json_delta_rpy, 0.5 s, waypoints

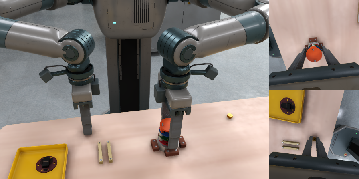R 572 -162 16, 0 0 -100, -100 -9 0, 16. L 645 67 41, -1 0 -100, 100 8 -1, 65. Camera 1161 -69 532, -83 7 -55, 8 100 0

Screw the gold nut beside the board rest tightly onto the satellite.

{"right": {"position": {"x": 0.0, "y": 0.0, "z": 14.0}, "rotation": {"roll": -0.1, "pitch": 0.2, "yaw": -0.4}, "grip": 0.00}, "left": {"position": {"x": 0.0, "y": 0.0, "z": 50.0}}}
